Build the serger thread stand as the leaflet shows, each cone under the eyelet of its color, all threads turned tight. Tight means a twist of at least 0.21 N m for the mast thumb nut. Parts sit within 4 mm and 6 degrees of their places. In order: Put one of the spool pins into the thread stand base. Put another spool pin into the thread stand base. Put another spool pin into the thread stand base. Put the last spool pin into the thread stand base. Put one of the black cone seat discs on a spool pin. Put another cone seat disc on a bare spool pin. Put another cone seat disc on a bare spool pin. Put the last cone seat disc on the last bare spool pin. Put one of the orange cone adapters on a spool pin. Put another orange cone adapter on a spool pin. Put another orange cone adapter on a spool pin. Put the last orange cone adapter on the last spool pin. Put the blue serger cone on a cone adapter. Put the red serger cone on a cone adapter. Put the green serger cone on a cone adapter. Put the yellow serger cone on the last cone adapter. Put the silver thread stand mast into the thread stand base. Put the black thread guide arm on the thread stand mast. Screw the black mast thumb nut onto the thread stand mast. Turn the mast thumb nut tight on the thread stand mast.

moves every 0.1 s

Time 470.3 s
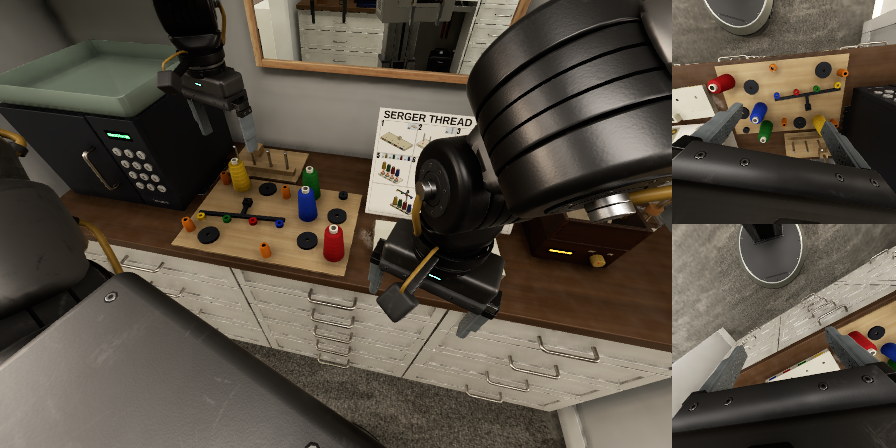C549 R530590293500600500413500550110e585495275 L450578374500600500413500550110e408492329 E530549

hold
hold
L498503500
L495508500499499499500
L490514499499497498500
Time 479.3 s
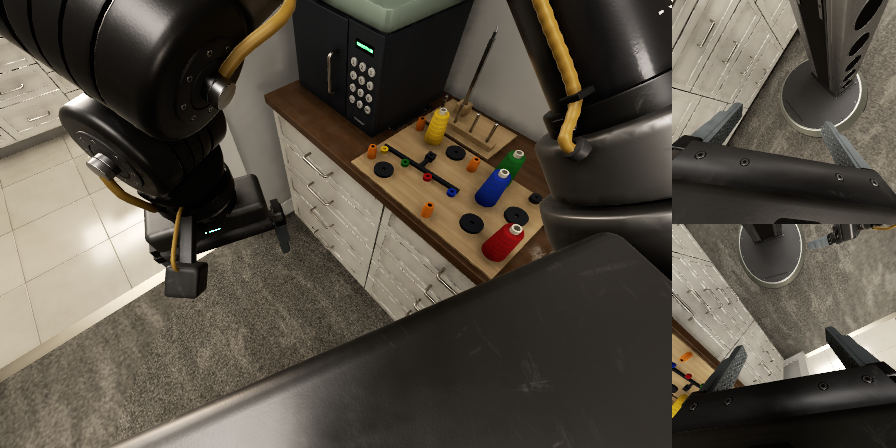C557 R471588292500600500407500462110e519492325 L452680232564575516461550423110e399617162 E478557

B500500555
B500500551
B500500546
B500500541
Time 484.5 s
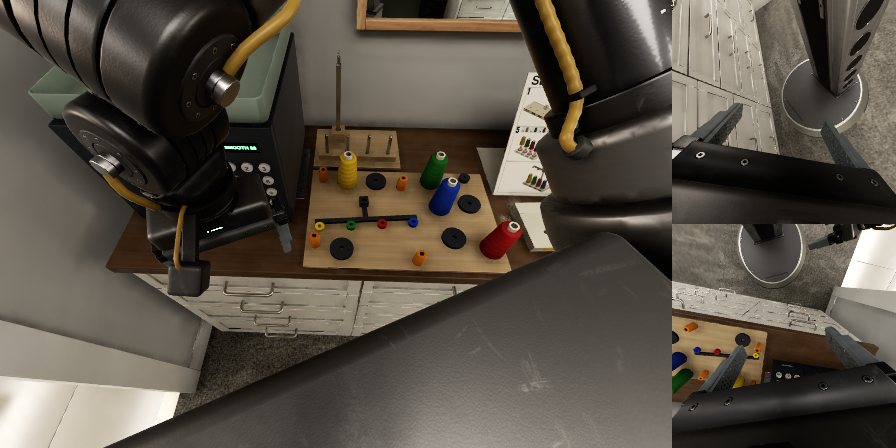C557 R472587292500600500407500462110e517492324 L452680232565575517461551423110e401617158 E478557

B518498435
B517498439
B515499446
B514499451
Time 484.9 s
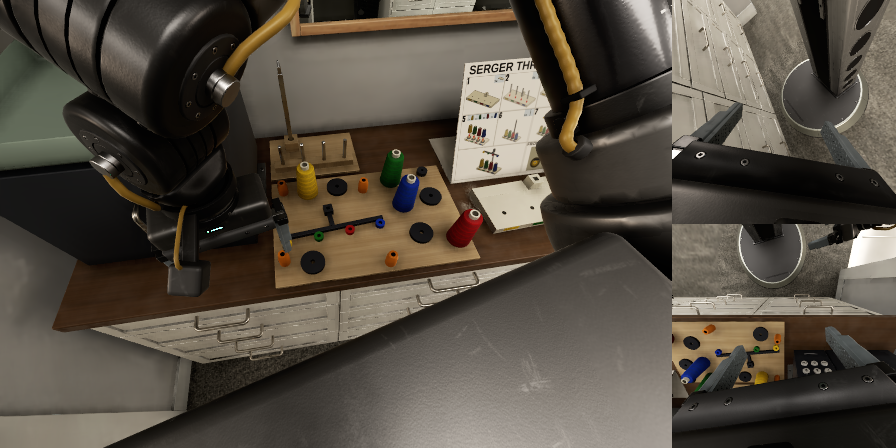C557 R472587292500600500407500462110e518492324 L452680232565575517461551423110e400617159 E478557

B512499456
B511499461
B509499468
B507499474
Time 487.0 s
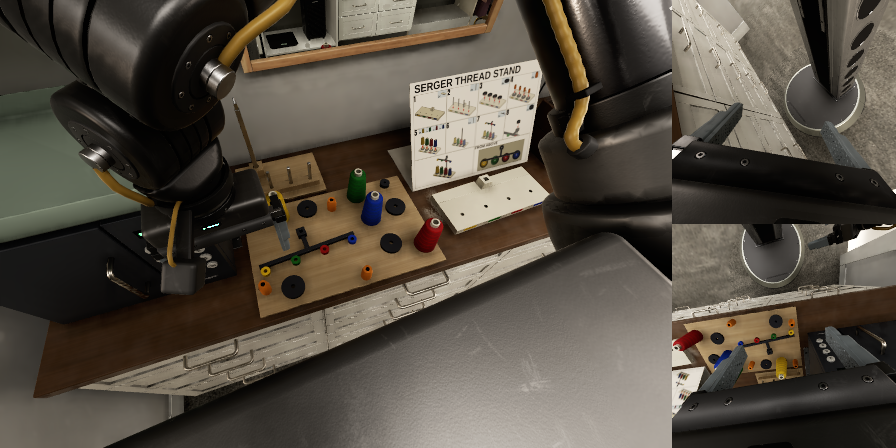C557 R471586292500600500407500462110e520491325 L452678232564575517461551423110e398616162 E478557

R500479500e500478500 L500479500e501478500
R500481500e499480501 L500481500e502479500
R500485500e497483502 L501485500e503481500
Le503489500
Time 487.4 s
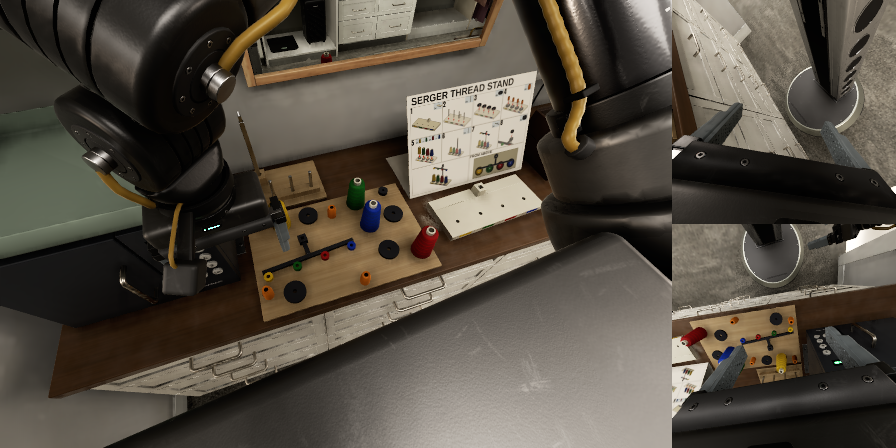C557 R471587292500600500407500462110e519492325 L452680232565575517461551423110e399617162 E478557

hold
hold
L499499500
hold
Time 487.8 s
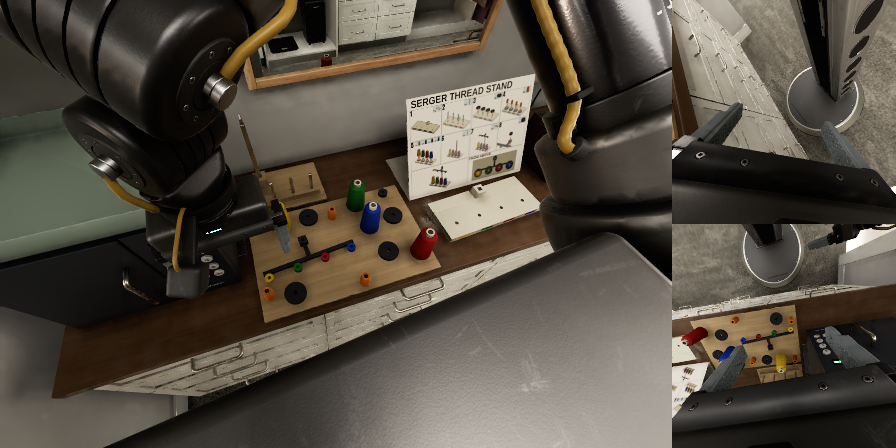C557 R471588292500600500407500462110e519493325 L452681232565575517461551423110e399617162 E478557

R501499500
R502503507500503500460
R504509519499508500460
R506515531499513500460
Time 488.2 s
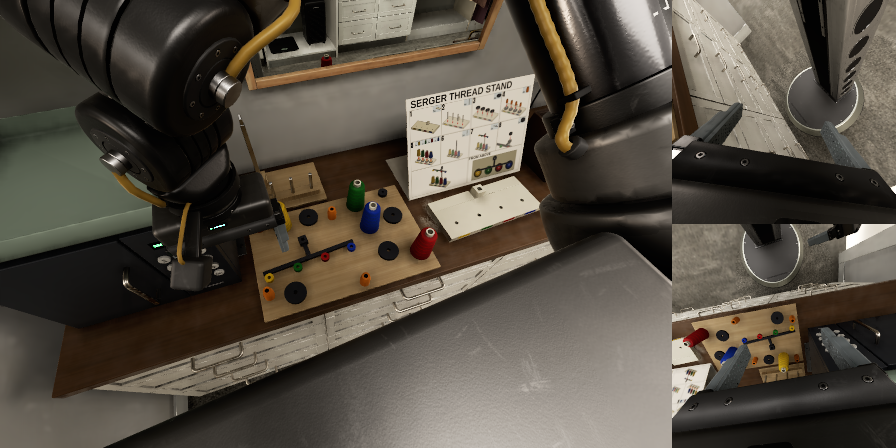C557 R472589295500600500406500467092e520494328 L452680232565575517461551423110e399617162 E478557

R508518540499517500460
R508520543498519500460
R508520542498519500464
R507519540499519500500
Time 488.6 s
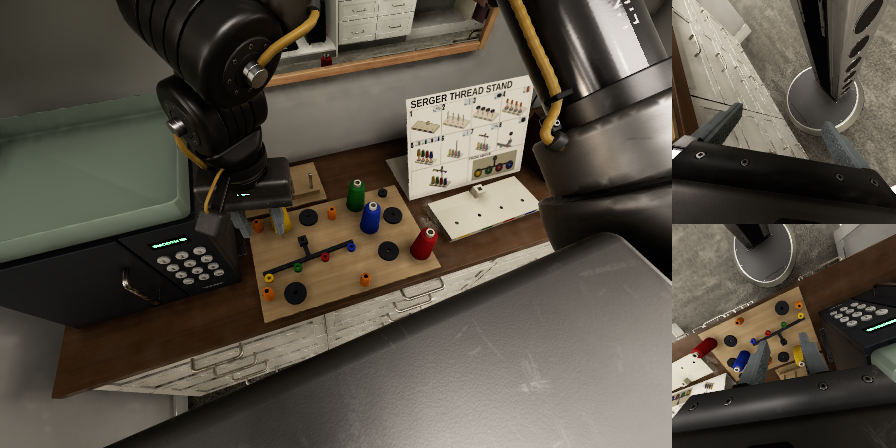C557 R475597311500600497400500491034e527502337 L451680232564575517461551423110e399617162 E478557

R506518539499519500500
R506517538499519500500
R506517538499520500500
R505517538499520500500
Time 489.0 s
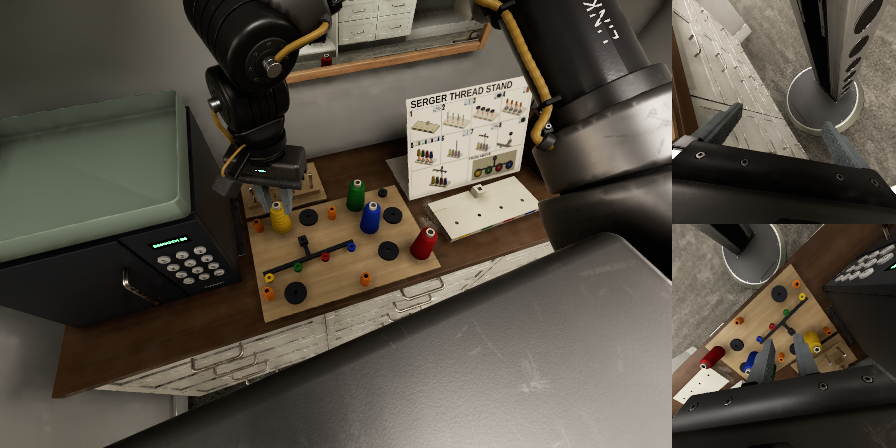C557 R477605328499600495402500519027e534510344 L452680232565575517461551423110e399617162 E478557

R505516537499519500500
R504515536499519501500e512513509
R504514534499519501500
R504514534499519501500
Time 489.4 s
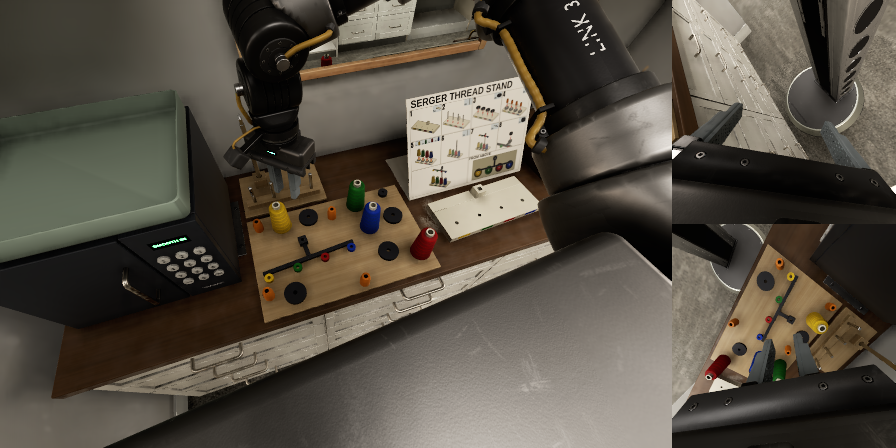C557 R479611342497600493411500545027e538516348 L452680232564575517461551423110e399617162 E478557

R503514534499519501500
R503515534499519501500
R502516534499519501500
R503517533500519501500
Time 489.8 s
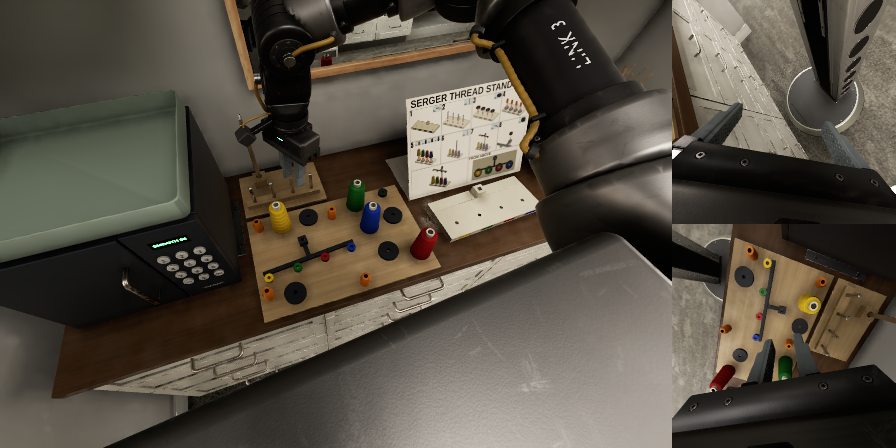C557 R480616355494600492424501565027e541523351 L452680232564575517461551423110e399617162 E478557

R502517532500519501500
R502517531500519502500
R502518530499519502500
R503520531500519502500
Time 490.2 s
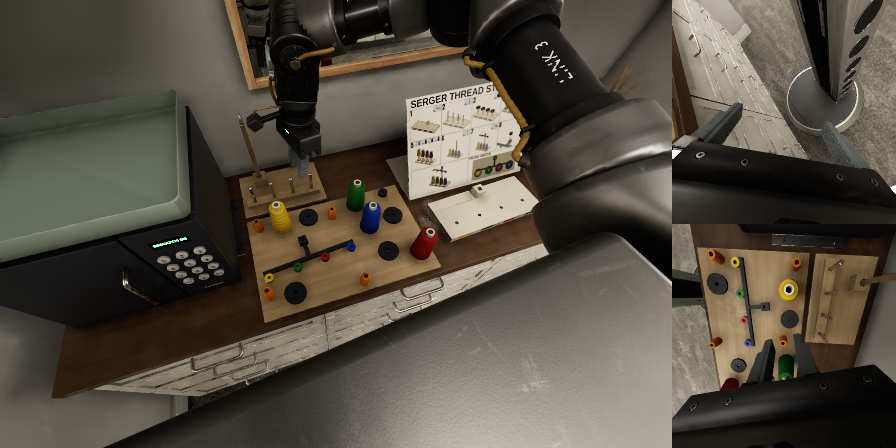C557 R481624369490599493447500585027e542531354 L452680232564575517461551423110e399617162 E478557

R503521530500519501500
R502522530500519501500
R501522528500519502500
R502523528500519502500
